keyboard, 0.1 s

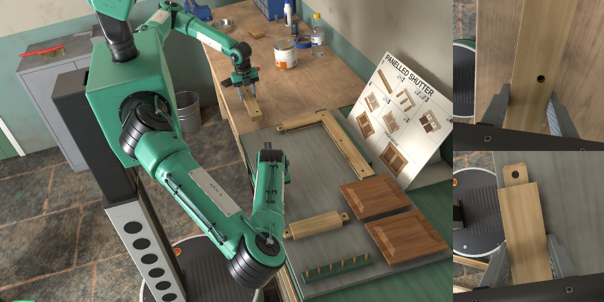R -20 956 910, -7 94 33, 98 0 20, 44. L -71 917 1453, 0 100 0, 98 0 19, 45. Base. Camera 1870, -11 64 76, 98 18 0

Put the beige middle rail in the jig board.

R> r16 w1 x10 L> x10
